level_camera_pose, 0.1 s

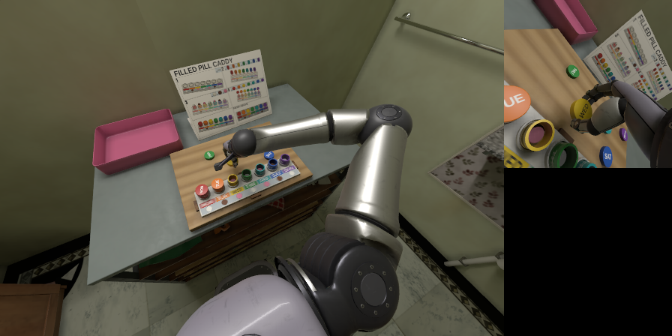R -75 493 380, 0 100 0, -47 0 88, 37, tips 13 14 104, 20 63 105, 6 64 105, -8 34 50. Base. Head -26 55. Camera 591, 0 82 57, 100 0 0
R481623345500600500453500588037t500500500i500500500m500500500r500500500 B500500500 E500500

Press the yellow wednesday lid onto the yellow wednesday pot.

R482621332500600500448500586022t501514498i499493499m500492498r500500498
